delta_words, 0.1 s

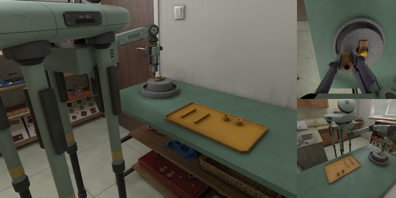R 20 323 1286, 0 100 0, 68 0 -73, 25. Base. Camera 474, -1 39 92, 100 4 0

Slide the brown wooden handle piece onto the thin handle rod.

R down 18 tipaway 0 close 9 B500500500
